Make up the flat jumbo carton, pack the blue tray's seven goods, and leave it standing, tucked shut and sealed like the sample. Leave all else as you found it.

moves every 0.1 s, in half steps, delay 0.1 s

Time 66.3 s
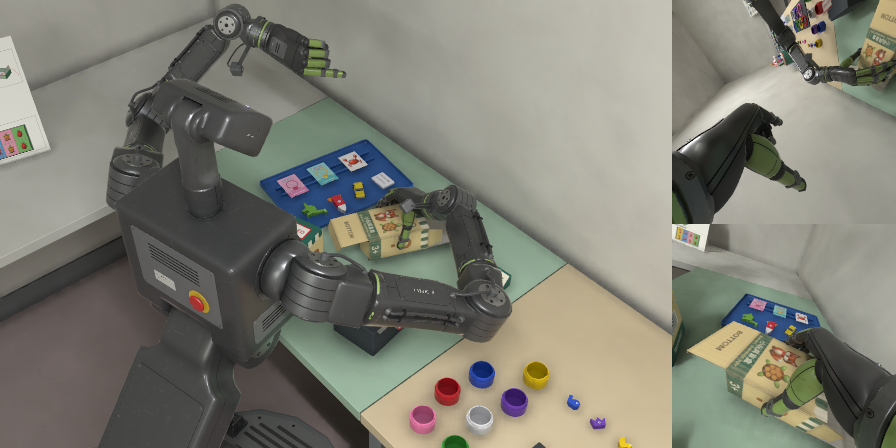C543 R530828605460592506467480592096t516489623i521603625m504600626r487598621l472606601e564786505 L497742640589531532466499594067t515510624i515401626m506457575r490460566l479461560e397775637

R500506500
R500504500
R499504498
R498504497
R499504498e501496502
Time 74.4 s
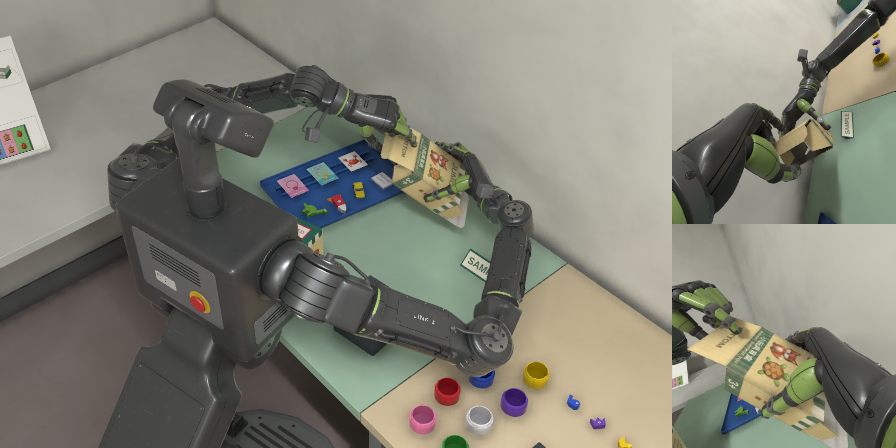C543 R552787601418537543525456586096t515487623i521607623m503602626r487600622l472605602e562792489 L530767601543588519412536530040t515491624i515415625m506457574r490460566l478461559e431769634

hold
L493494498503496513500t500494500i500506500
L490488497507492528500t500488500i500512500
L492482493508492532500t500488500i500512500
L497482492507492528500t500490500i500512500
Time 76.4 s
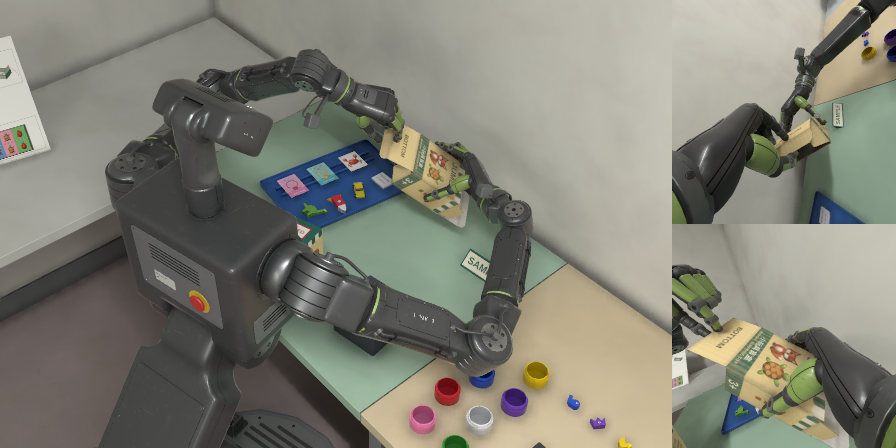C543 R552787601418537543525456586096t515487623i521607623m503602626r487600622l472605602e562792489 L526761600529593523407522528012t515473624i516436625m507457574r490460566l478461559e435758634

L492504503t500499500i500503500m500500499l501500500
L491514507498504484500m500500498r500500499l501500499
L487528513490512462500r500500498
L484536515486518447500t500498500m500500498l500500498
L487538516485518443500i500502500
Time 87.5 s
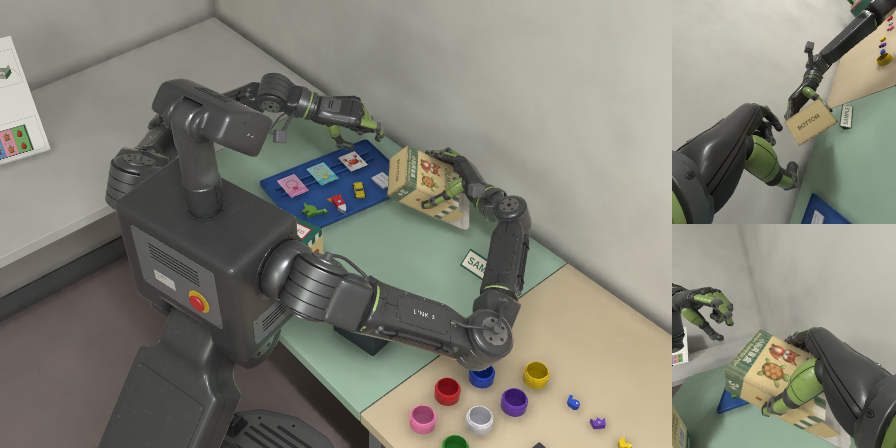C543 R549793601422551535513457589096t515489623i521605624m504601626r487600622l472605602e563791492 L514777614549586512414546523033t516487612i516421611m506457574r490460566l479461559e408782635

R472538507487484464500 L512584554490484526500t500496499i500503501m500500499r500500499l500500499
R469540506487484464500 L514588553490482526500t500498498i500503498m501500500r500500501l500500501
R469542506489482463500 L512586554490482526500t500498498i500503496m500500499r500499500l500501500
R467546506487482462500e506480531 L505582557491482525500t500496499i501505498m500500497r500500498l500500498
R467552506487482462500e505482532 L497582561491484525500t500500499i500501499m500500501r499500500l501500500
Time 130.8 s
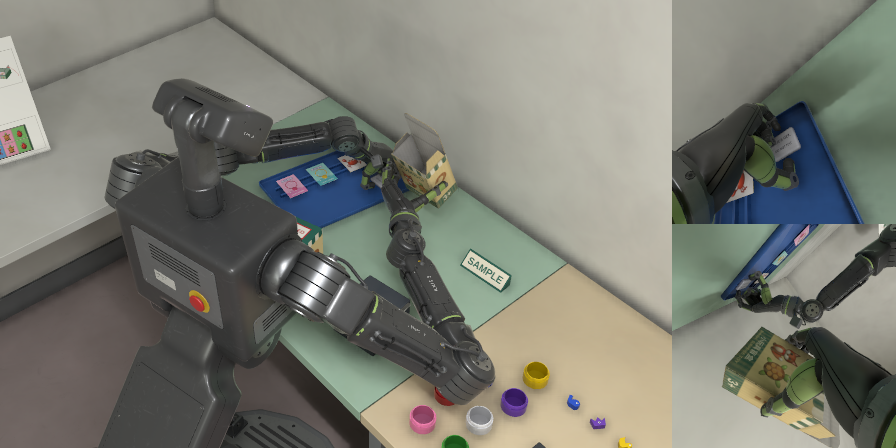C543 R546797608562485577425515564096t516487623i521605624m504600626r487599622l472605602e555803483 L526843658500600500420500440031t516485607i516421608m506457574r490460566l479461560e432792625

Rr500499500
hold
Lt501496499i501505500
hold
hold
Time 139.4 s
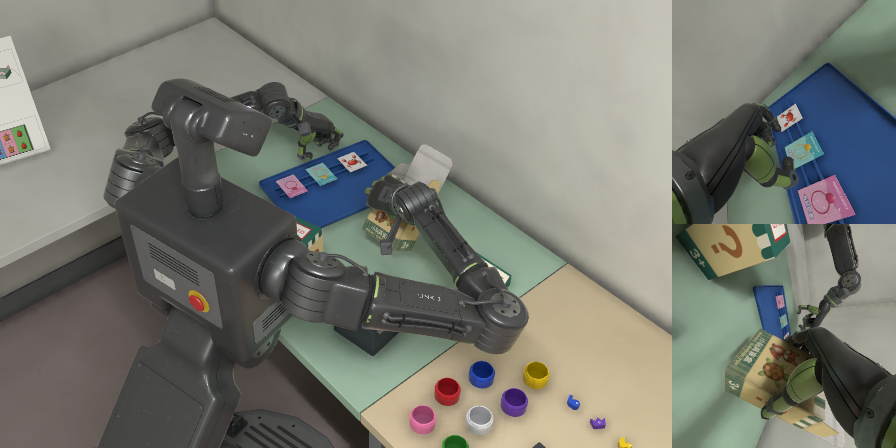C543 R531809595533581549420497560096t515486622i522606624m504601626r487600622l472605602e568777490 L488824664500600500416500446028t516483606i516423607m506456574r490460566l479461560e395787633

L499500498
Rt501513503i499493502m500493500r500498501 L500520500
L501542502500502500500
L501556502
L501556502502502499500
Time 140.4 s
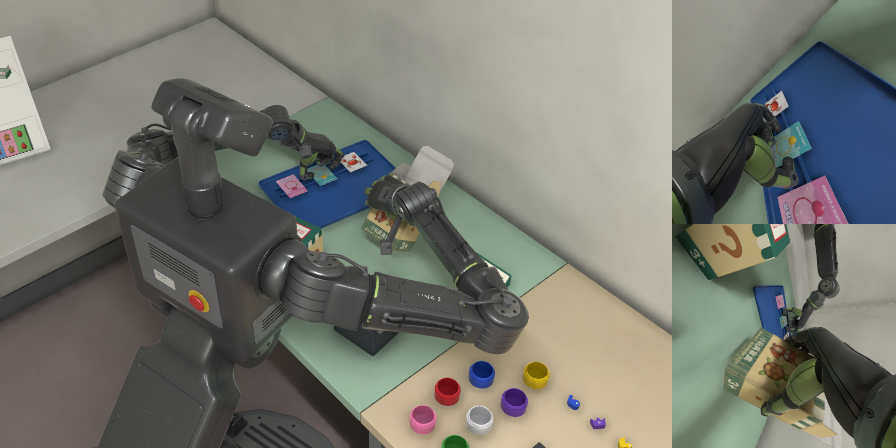C543 R531809595533581549420497560096t516489623i521605624m504601626r487600623l472605602e568777491 L488840664500600500415500447028t516483606i516423607m506456574r490460566l479461560e395793630

hold
hold
hold
Lt501495500i501505500
L499502498
L498500497i501505500
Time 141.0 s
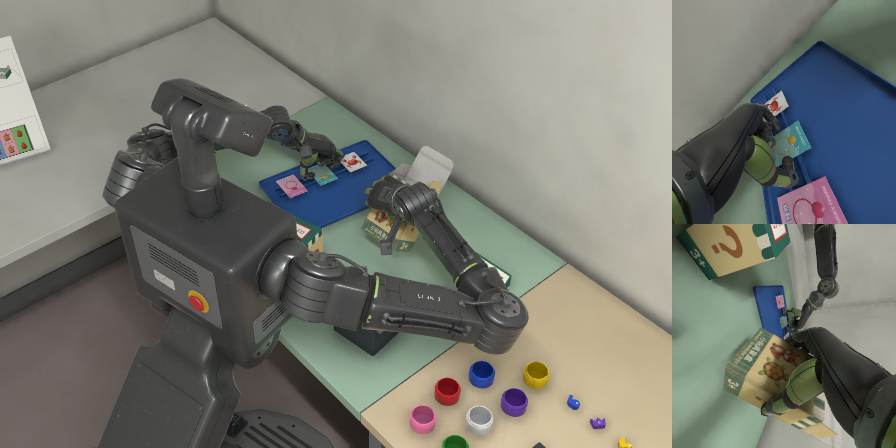C543 R531809595533581549420497560096t516489623i521605624m504601626r487600623l472605602e568777491 L489841664500600500415500447025t516481606i516425608m506456574r490460566l479461560e395793630

Lt500502500i500501500
L496500498t500499500i500503499m500500499r500500499l500500499
Lt500498500i500504499m500500497r500500497l501500497
Lt500496500
Li500503499m500500497r500500497
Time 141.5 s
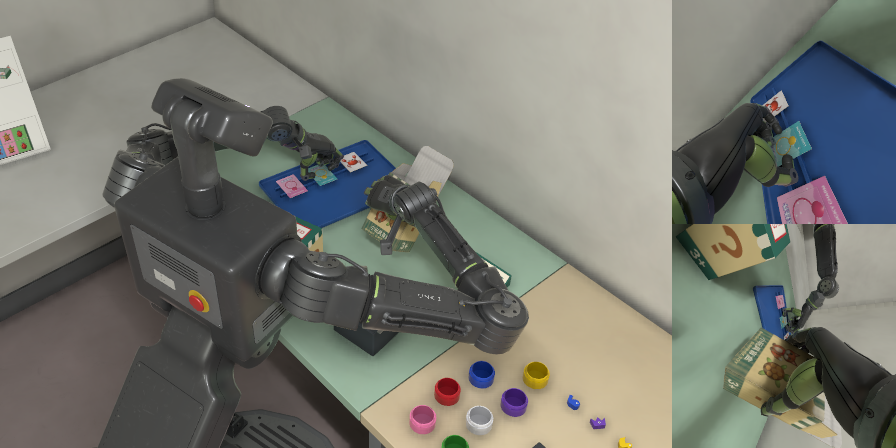C543 R531809595533581549420497560096t516489623i521605624m504601626r487600623l472605602e568777491 L488841664500600500415500447022t516479606i517429607m506456572r490460564l479461558e395793630

Lt500497499i500503499m500500497r500500497l500500498
Lm500500497l500500498
Lt501497500m500500497r500500497l500500498
Li500504500m500500497r500500497l500499498
Lm500500497
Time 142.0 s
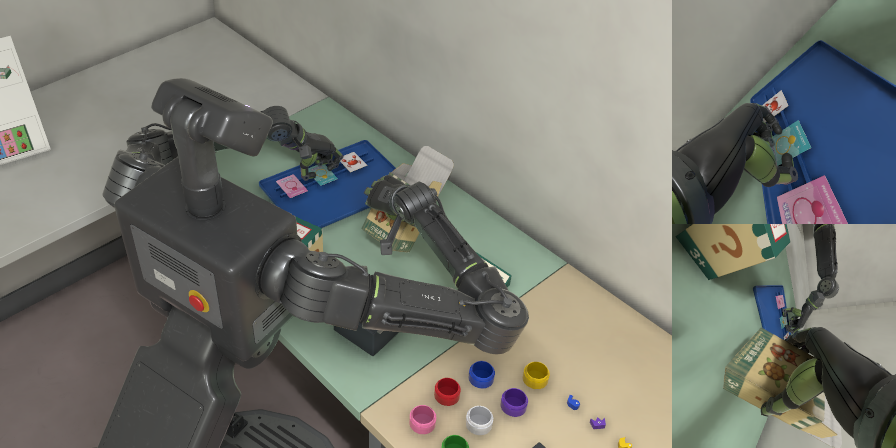C543 R532809595533581549420497560096t516489623i521605624m504601626r487600623l472605602e568777491 L488841664500600500415500447021t517478606i517429607m506456567r490460560l479461555e395793630

Lt500497499r500499498l500499498
hold
L499498498
L499492498r499499499l500499499
L499484498
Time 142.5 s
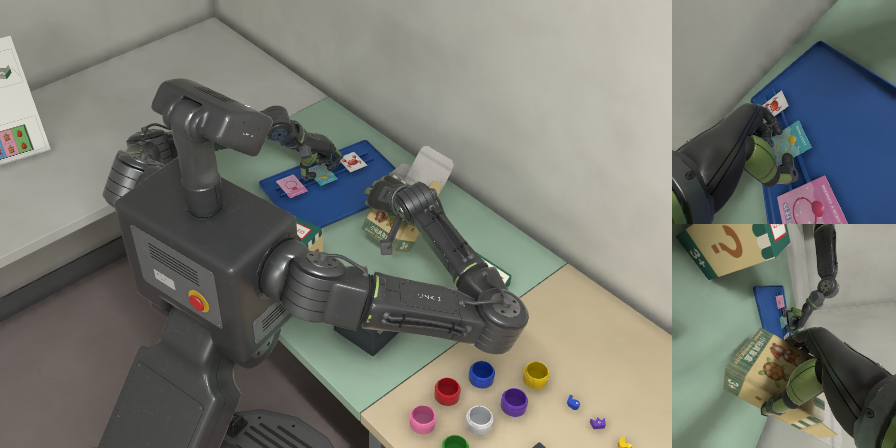C543 R532809595533581549420497560096t516489623i521605624m504601626r487600623l472605602e568777491 L488840664500600500415500447020t517478606i517429608m506456565r490459558l479460552e395793630

L500474500
L500468497
L502468493
Rt499511503i500492502r500500499 L508458488
L516438485499498498500
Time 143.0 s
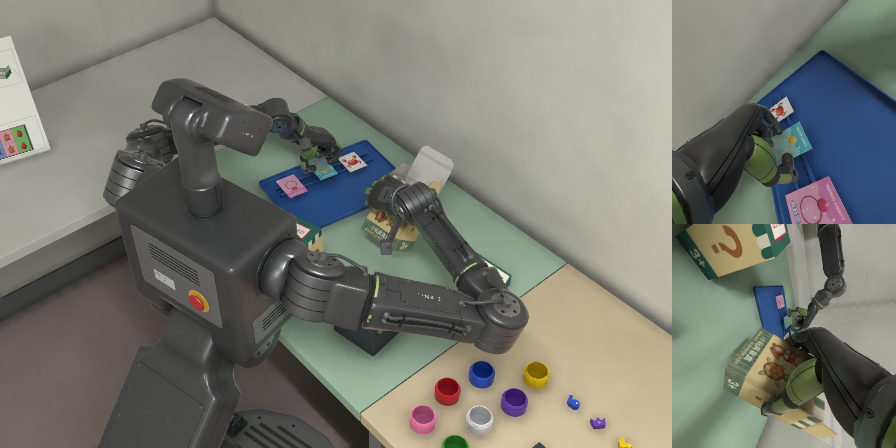C543 R531809595533581549420497560096t516489623i521605624m504601626r487600623l472605602e568777491 L489834664500600500415500447020t517478606i517429608m506456565r490458557l478459552e395791631

L524422476
Rt499511503r500497501 L534416466500496497500
L542412456499496496500
L548410452501496494500
Rr500499500 L553412448501496494500
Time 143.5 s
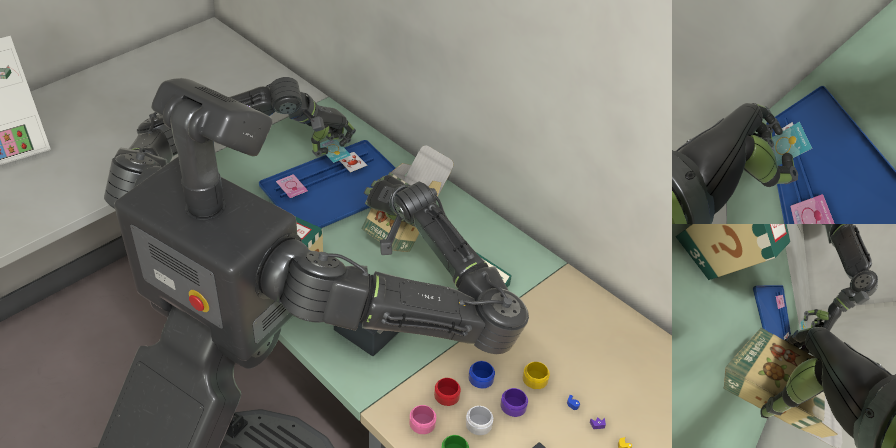C543 R532809595533581549420497560096t515487623i521605624m504601626r487600622l472605602e568777490 L498813656503600500417503445020t517478606i517429608m506456565r490458557l478459552e402786634

L553410445499496496500
L552412446499494496500t499498500i501505498r500499500e568460505
L552412446501494494500
L553416445501496494500
L555420444499496496500
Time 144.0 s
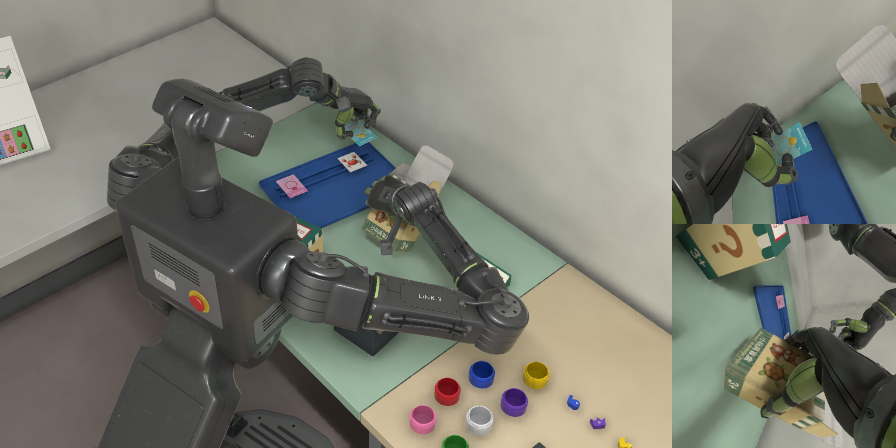C543 R532809595533581549420497560096t515487623i521605624m504601626r487600622l472605602e568777491 L513790642508600500420507441020t516478607i517430608m506456565r490458557l478459552e419777636

L558438441499494493500
L564460436499494493500
L568484431499494493500
L569500430501492492500
L569506430501492492500e564496462
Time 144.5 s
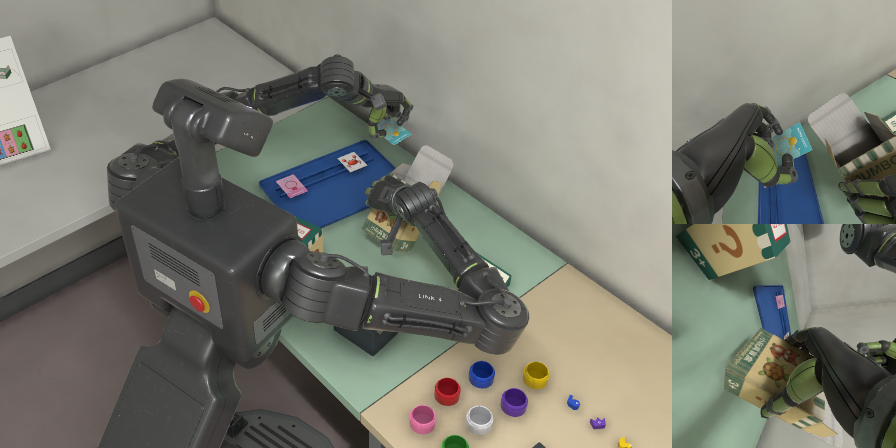C543 R532809595533581549420497560096t515487623i521605624m504601626r487600622l472605602e568777491 L531779625514599500424511436020t516478607i517430607m506456565r490457557l478459552e439769630

L567510429499494493500e562496459
L555518441499496493500e550502463
L536530459501496494500
L517540476
L501544489
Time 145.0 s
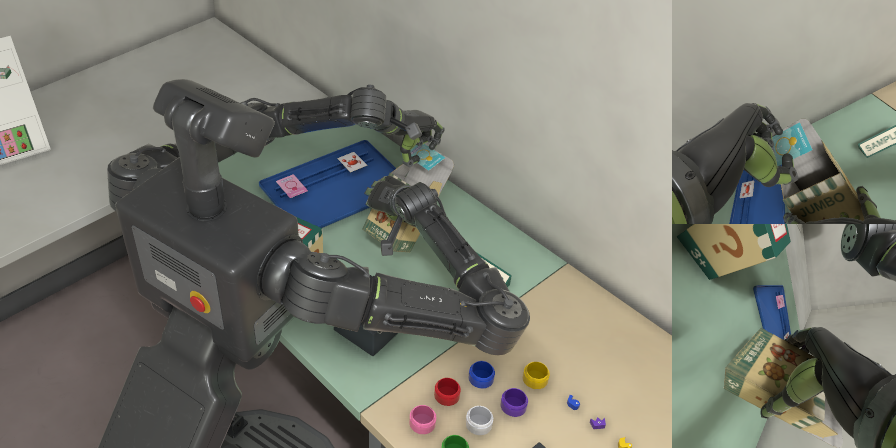C543 R532809595533581549420497560096t515487623i521605624m504601626r487600622l472605602e568777491 L547784611519598502428515433020t516478607i517430607m506456565r490457557l478459552e454769621

L495540497
Rt501512503r500498500 L494530499
L496516498
hold
L497498500
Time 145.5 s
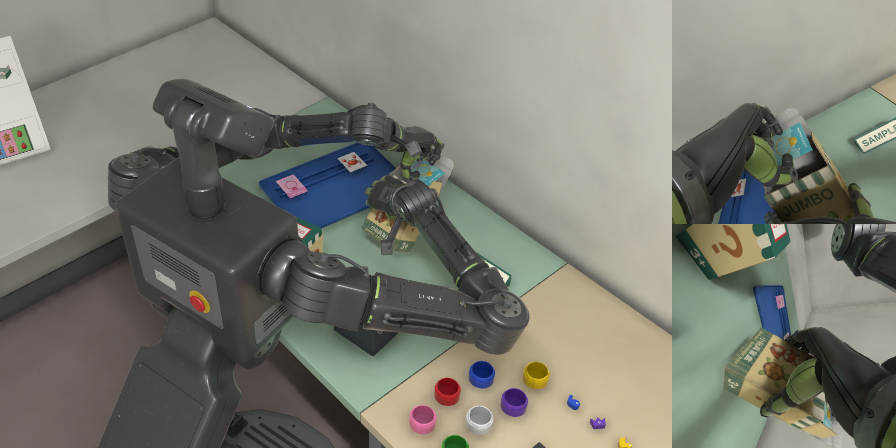C543 R532809595533581549420497560096t516488623i521605624m504601626r487600622l472605602e568777491 L547793610519598502428515433020t516478607i517430607m506456565r490457557l478459552e453775620

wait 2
Rt499511503r501497501 Lt500498499i500502499
Lt500499500i500501500
Lt500502500i500498500
Rr500499500 Lt500504500i500496500
Lt499506500i499494500m500500501r500501501l500501501
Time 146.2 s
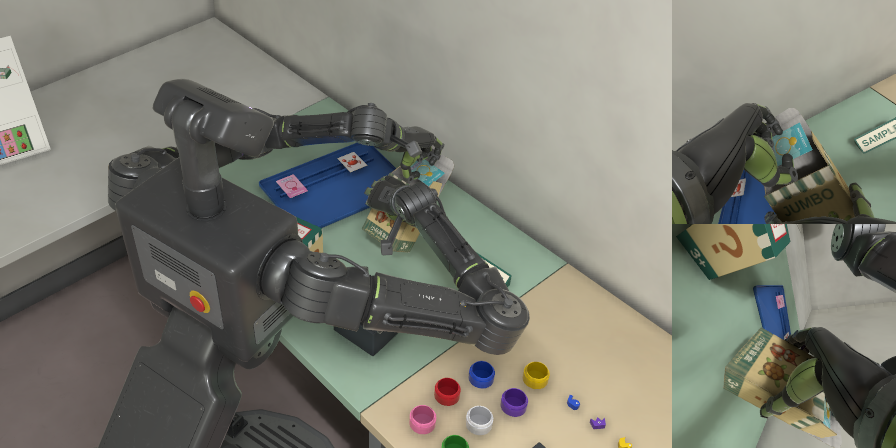C543 R532809595533581549420497560096t516487623i521605624m504601626r487600622l472605602e568777491 L547793610519598502428515433021t516478607i517430608m506456565r490457557l478459552e453775620

Lt499504500i499495500m500501505r500502504l501502503
Lt500502500m500500506r500501504l501502503
Lm500500506l501501505
Lt500499499m500500504r500500502
L497496500m500500503r500500502l500500503
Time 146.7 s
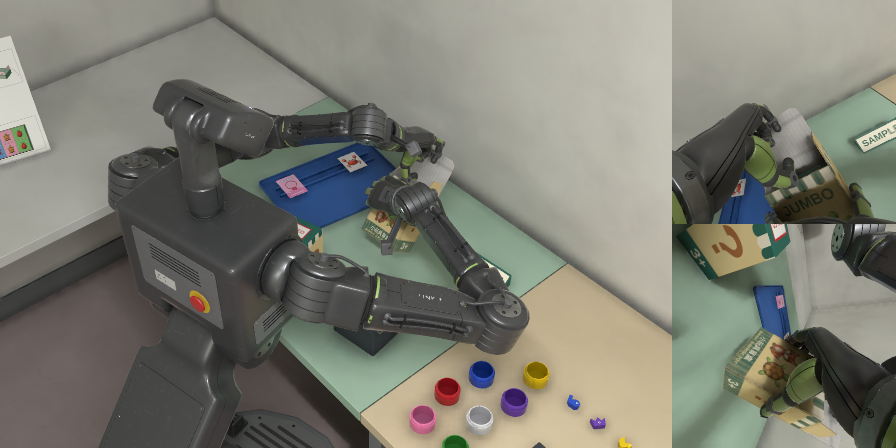C543 R532809595533581549420497560096t516487623i521605624m504601626r487600622l472605602e568777491 L547793610519598502428515433029t516484607i516423607m506456571r490459561l479461555e453775620

L497492500r500500502l500500502
L497480500m500500501r500500502l500500502
L497468502r500500502
R497496500502500499500 L491452507
R498496501505500496500 L475448517500502503500r500501501
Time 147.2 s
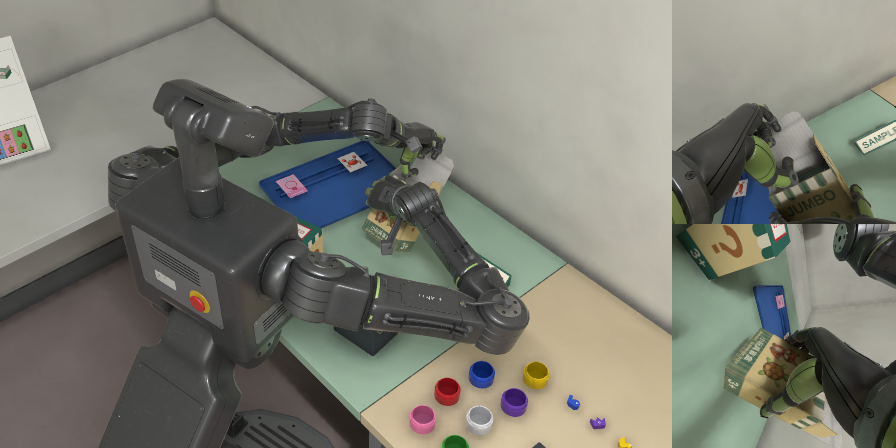C543 R532809595533581549420497560096t516487623i521605624m504601626r487600622l472605602e568777491 L547789610519598502428515433028t516483606i516423607m506457574r490459564l478461559e453773620

R500494503507500492500 L449460533500504503500r500501501
R502492506508500488500 L425480544499506506500
R503490508512498486500 L407496553501506507500e423506548
R503492508513498484500 L401504558501506507500e410510548
R507492505515500483500 L398508558499506508500e410512541
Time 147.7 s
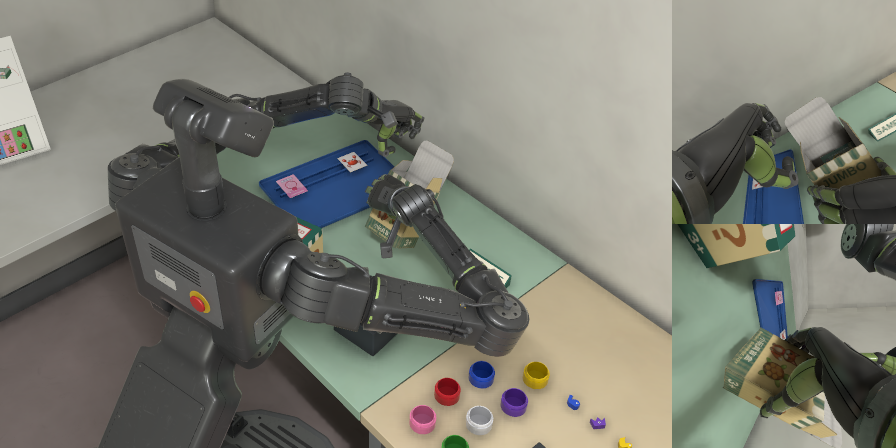C543 R533808596539574554419499559096t516487623i521605624m504601626r487600622l472605602e567777490 L532782619516599501425513435028t516483606i516423607m506457574r490460566l478461560e442771628

R507492505516500485500 L401508555499508508500e405514534
R507490505516500485500 L403508554499508508500
R508488507516500482500 L407516553501506507500
R507488509518498478500 L413532548501506507500
R510488513521498475500 L425546541499506506500
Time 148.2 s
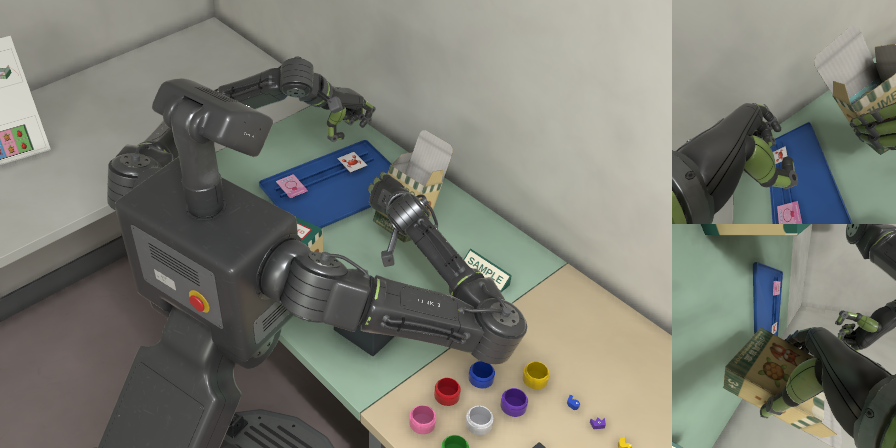C543 R536805599549559564419502559096t516487623i521605624m504601626r487600622l472605602e567780487 L505785634509600500420507440028t516483606i516423607m506457574r490460566l478461560e416775637

R513488513525500473500 L436560535499504506500
R516486513528500470500 L442568533499504506500
R516484513528498470500 L444570532501504504500
R516486513528498470500 L442570533500504503500
R517486515529498469500 L441572532500504503500
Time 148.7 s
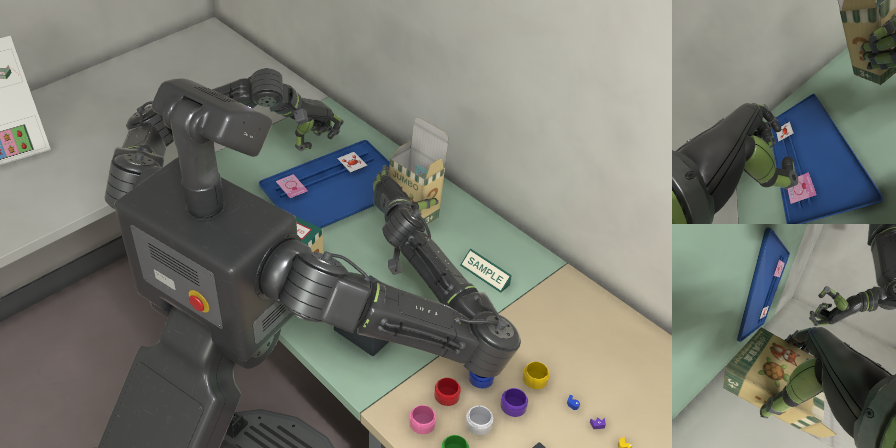C543 R540801603559530575420509560096t516487623i521605624m504601626r487600622l472605602e564786485 L488801643504600500417503444028t516483606i516423607m506457574r490460566l478461560e395782635

R517486515529498469500 L442570530501504504500
R517486515528500470500 L447568529501504504500
R516488513523500474500 L454558526500502503500e449498484
R510490510516500482500 L466542519500502503500
R507492505511500489500 L479524512
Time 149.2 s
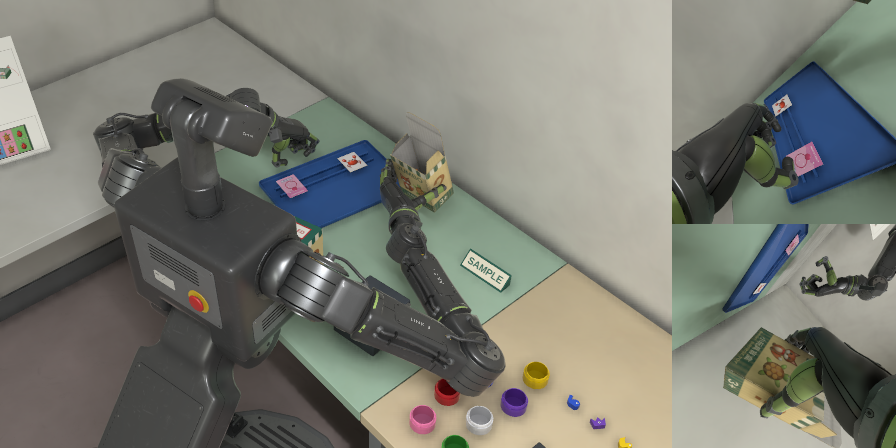C543 R545797607562495579423515562096t516487623i521605624m504601626r487600622l472605602e558797483 L473820651501600500415501447028t516483606i516423607m506457574r490460566l478461560e377784630

L490510503
hold
Rt498512503
hold
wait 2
R500498497 L502496496
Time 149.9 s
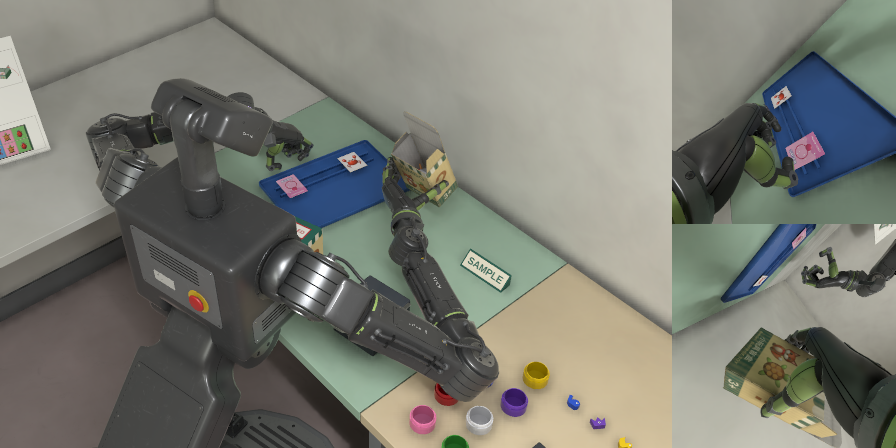C543 R546796608561488578423516562096t515487623i521605624m504601626r487600622l472605602e556800483 L470823653500600500415500447028t516483606i516423607m506457574r490460566l478461560e375784629

hold
hold
hold
L500522500
L500546500
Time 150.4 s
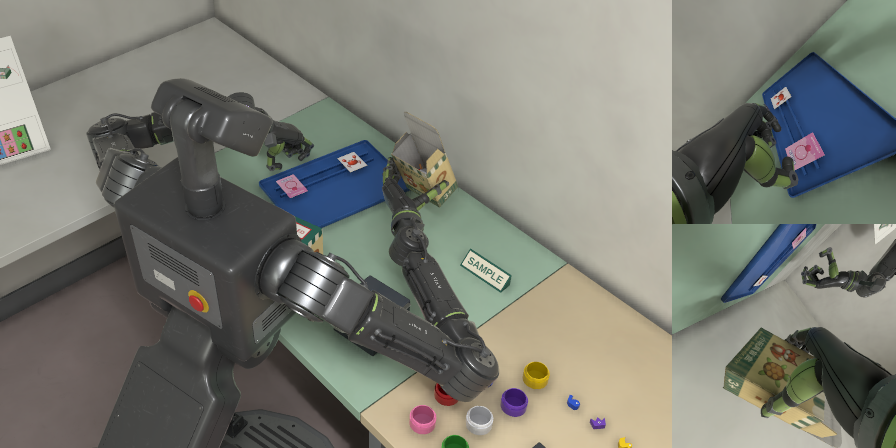C543 R546796608561488578423515562096t515487623i521605624m504601626r487600622l472605602e556800483 L470823653500600500415500447028t516483606i516423607m506457574r490460566l478461560e375784629

L499558498
L499556498
L500546500
L500534500
L500524497
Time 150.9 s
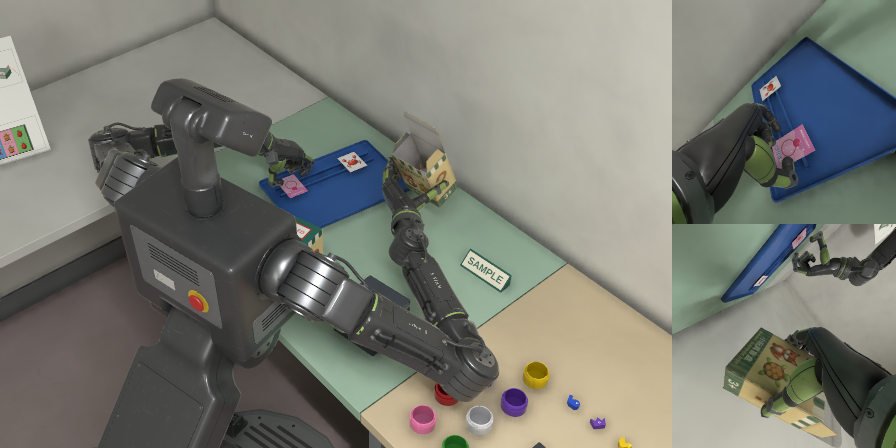C543 R546797608561488578423516562096t515487623i521605624m504601626r487600622l472605602e556800483 L470837653500600500415500447028t516483606i516423607m506457574r490460566l478461560e375789627

L500516497
hold
Rt500512503m499493500r500498500
Lt501501500
hold
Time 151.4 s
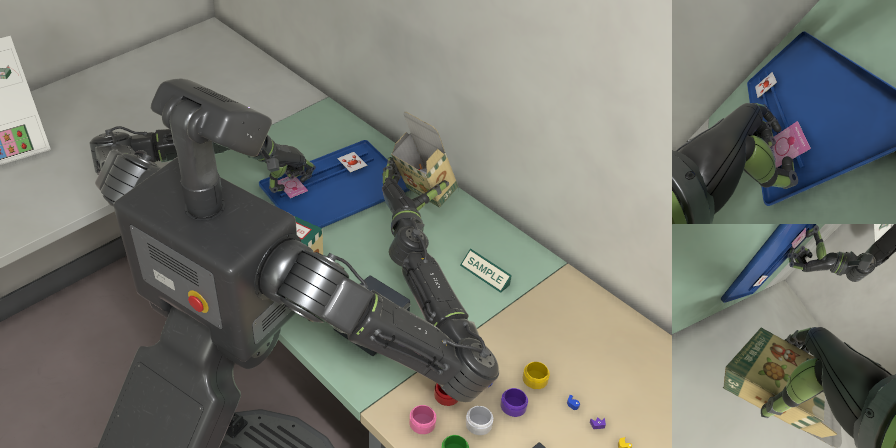C543 R546796608561488578423515562096t515487623i521605624m504601626r487600622l472605602e556800483 L471840653500600500415500447027t515482606i516423607m506457574r490460566l478461560e375791626

Lt501496500i500505500
Li501505500
Lt501496500i501505500
Lt500501500i500501500
Lt500499500i500503499m500500499r500500499l500500499
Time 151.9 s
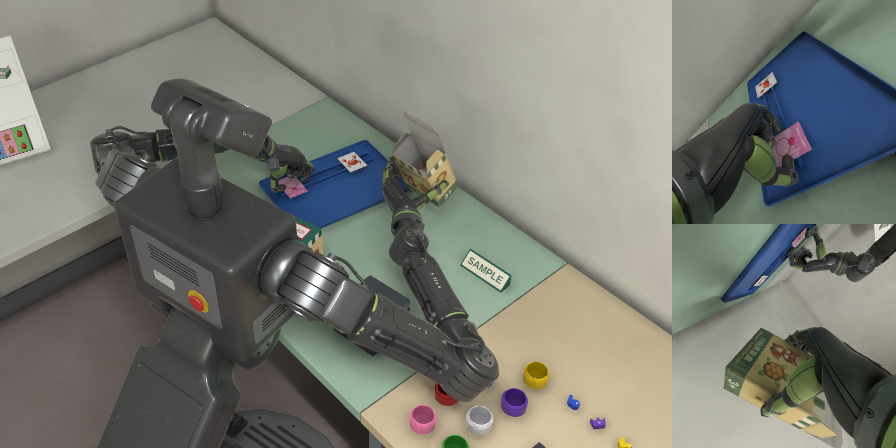C543 R546797608561488578423515562096t516488623i521605624m503601626r487600622l472605602e556800483 L471840653500600500415500447024t516480606i517426608m506457574r490460566l478461560e375791626

L496500498t500497500i500504499m500500497r500500497l501500497
hold
Lm500500497r500500497
Lt500497500i500503500m500500497r500500497l501500498
Lm500500497l500500498
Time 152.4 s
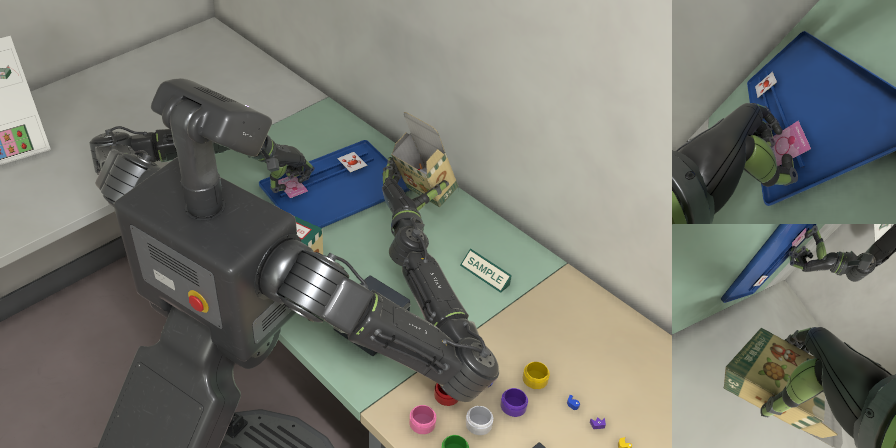C543 R546797608561488578423515562096t516488623i521605624m503601626r487600622l472605602e556800483 L470841653500600500415500447021t516479606i517429607m506457570r490460562l479461557e375791626

Lt501497499i501504499m500500497r500500497l500500498
Lt501496499m500500497l500499498
Lm500500497r500499498
Lm500499498l500499498
hold
Lm500499499r500499499l500499499
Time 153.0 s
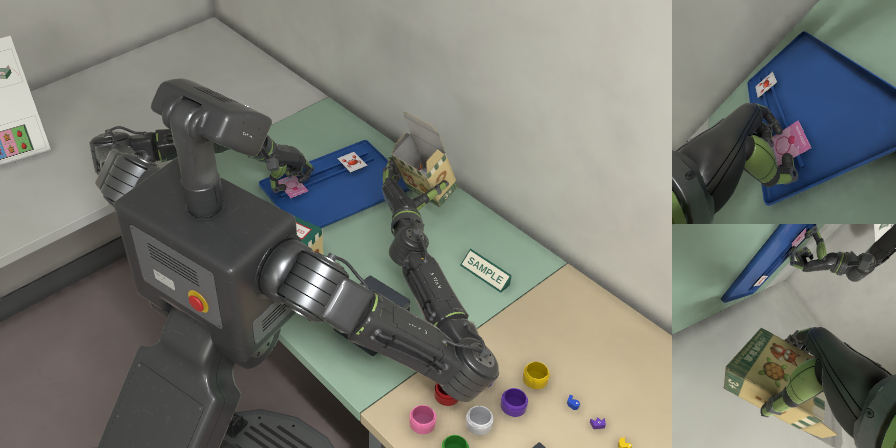C543 R546797608561488578423515562096t516488623i521605624m503601626r487600622l472605602e556800483 L470840653500600500415500447020t517478606i517429607m506456565r490459558l479460553e375791626

L499496498
L499488498
L499478498
R498498497 L500472497
R495500494494500505500 L503468495
R491502489487500513500 L509462493
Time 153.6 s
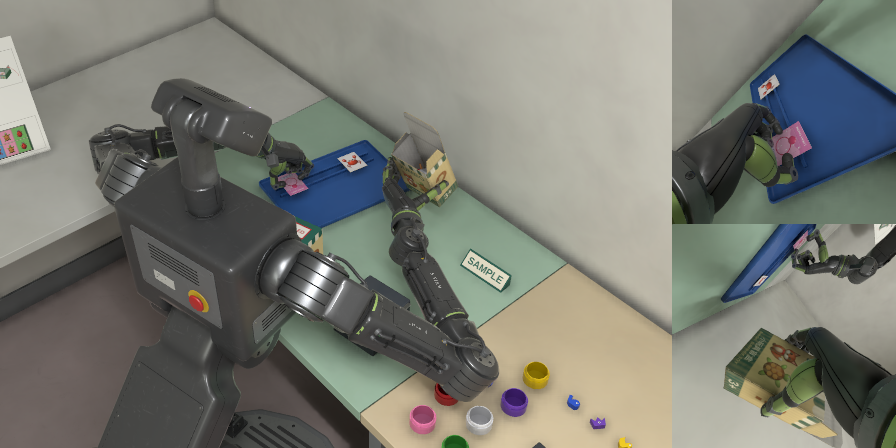C543 R546797608561488578423515562096t516488623i521605624m503601626r487600622l472605602e556800483 L470837653500600500415500447021t517478607i517429607m506455564r490459558l478459552e375789627

R485506484477500526500 L518446488502498499500
R481512479469502535500 L528430483
R480512478466502537500t499511503i499492502m501493500r500497501 L539418475500498497500
R477512477466500537500 L552412466499496496500
R478512479467500536500 L564412462499496496500
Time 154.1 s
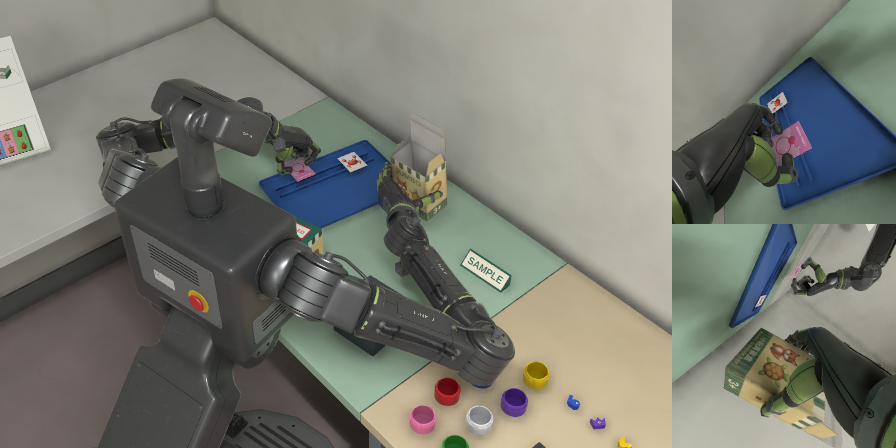C543 R542800604561520577421510560096t516488623i521605624m503601626r487600622l472605602e563788484 L477822650502600500416501446021t517478607i517429607m506455564r490459558l478459552e381787630

R482512481469502535500r501499500 L570412460499496496500
R484512482470502534500 L572412456501496494500
R482512484469500532500 L571414457501496494500
R482510484469500532500e511466514 L571414457501494494500
R482510484470502534500 L572414456501494494500
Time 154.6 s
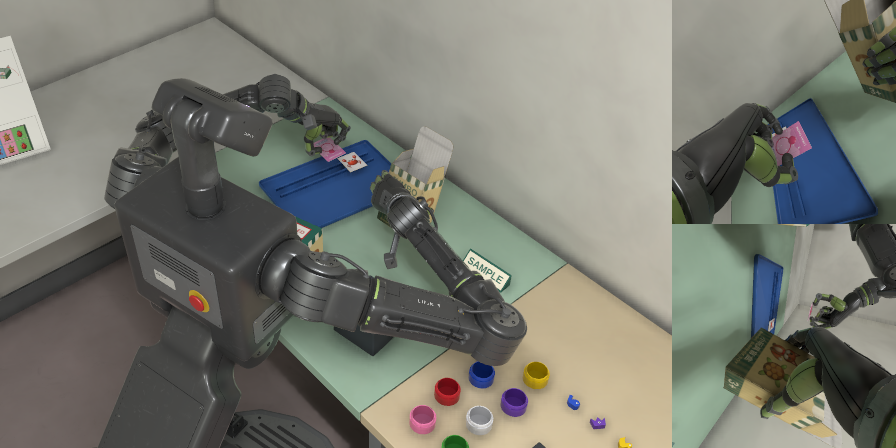C543 R537805599549558565419502559096t516486623i521605624m504601626r487600622l472605602e567779487 L496799639506600500418505443021t517478607i517429607m506455564r490459558l478459552e404783635

R483510485474502531500 L572420453501496494500e596454498
R484510487475500527500 L575434453501496494500e592456491
R488504492482500519500 L581456451499494493500e594466480
R493500495490500510500 L586478447499494493500
L589494445501494492500
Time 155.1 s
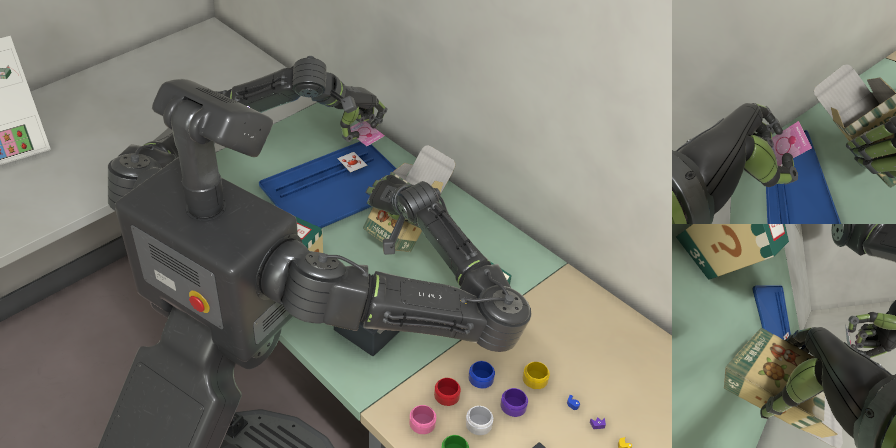C543 R532809595531582548420496560096t516486623i521605624m504601626r487600622l472605602e568774490 L517781628511599500422509439021t517478607i517429607m506455564r490459558l478459552e430772634

L589504445501494492500
L587508446501494492500
L583512450499494493500
L563522460501496494500
L539534472501498494500
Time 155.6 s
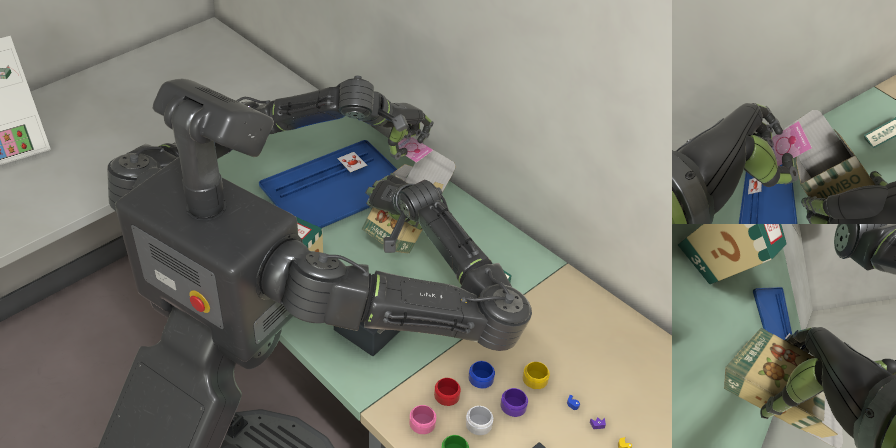C543 R532809595530583547420495560096t516486623i521605624m504601626r487600622l472605602e568774490 L542782614517599501426514434021t517478607i517429607m506455564r490459558l478459552e451771623

L514544486
L499546496e494522499
Ri500493502r499498500 L493536498
L493524498
L496512498
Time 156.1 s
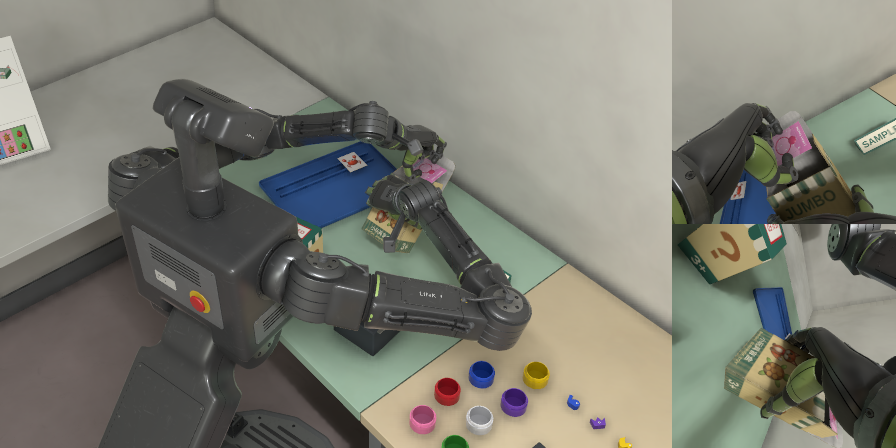C543 R532809595530583547420495560096t516486623i521605624m504601626r487600622l472605602e568774491 L548793610519598502427515434021t517478607i517429607m506455564r490459558l478459552e453776620

hold
hold
hold
L497498500t499498499i500502499
Lt499500500i500501500
L497496500t500502500i500498500
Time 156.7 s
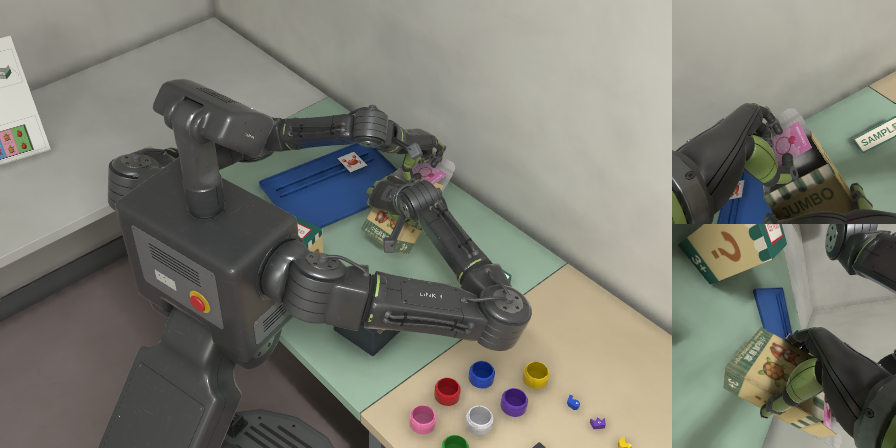C543 R532809595530583547420495560096t516487623i521606624m504601626r487600622l472605602e568774491 L548794610519598502427515434021t517478606i517429607m506455564r490459558l478459552e453777619

Lt500505500i500496500
Rm500493500r501497501 Lt498510504i498490505m500501502r500500502l500500502
Lt497515510i498491508m500501505l500500503
Lt497515509i499493507m500501507r500501506l500500503
Lt495514506i499493506m500500506l501502504
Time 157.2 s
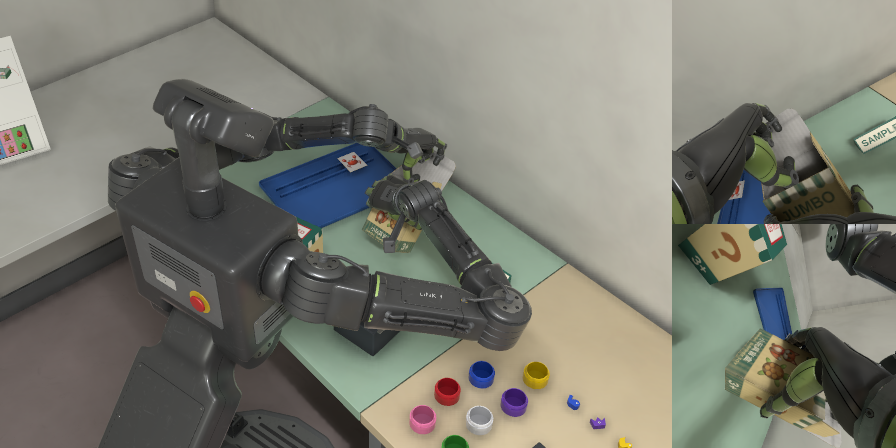C543 R532809595530583547420495559096t516487623i522606624m504602626r487601622l472605602e568774491 L548794610519598502427515433031t517484611i516420612m506456566r490459559l478459554e453777619

Ri499492503r500497501l500501499 Lt496512503i500494504m500500505r500501505
Rr500498500l500499500 L496502498500500500500t495509501i499495503l500501503
Rl500501500 Lt497506500i500497501l500500502
Rl500502499 L496500498t498503498
L494492499t500501498i500499499
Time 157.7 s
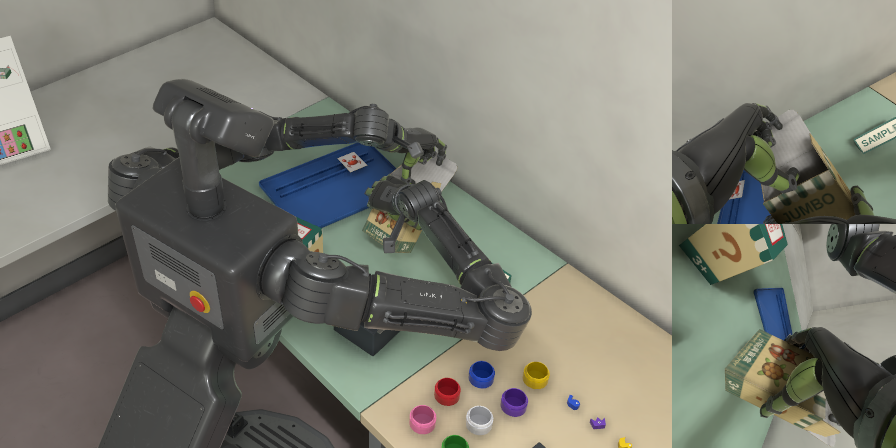C543 R532810594530583547420496559096t516487623i522606624m504602626r487601622l472604602e568774491 L548794610519598501427515433046t512496618i515413619m506457574r490460565l478461559e453776619

L497482500t502494499i500503500
Rr500497501l500499501 L497466505t503490499i500508499m500500497r500499498l500500498
L493448513t503496499i500502498m500500501r500500501l500501500
L482448532501502502500t501500499m500500501
Ri500491502r500498500l500498501 L468466556501504504500i500497499l500500501
